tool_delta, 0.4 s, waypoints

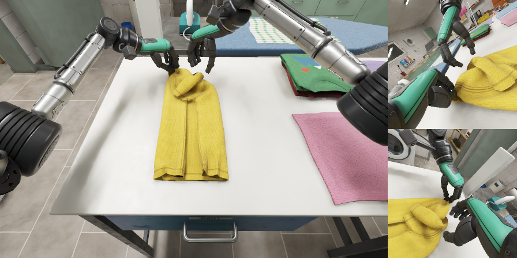R 22 313 524, -6 100 -7, -75 0 66, 43, tips 15 18 125, 21 76 125, 4 76 125, -13 77 122, -28 79 109. L -75 354 565, 32 94 14, -80 34 -49, 0, tips 17 -49 121, 18 -60 126, 3 -52 124, -12 -51 122, -27 -52 110. Base. Head 0 42. Camera 1282, 0 76 65, 100 0 0

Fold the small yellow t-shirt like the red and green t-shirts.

R501502521500500499499t500500500i500500500m500500500r500500500l500500500 L500500500t502475485i502525490m501507496r500500500l500500500 B500500500
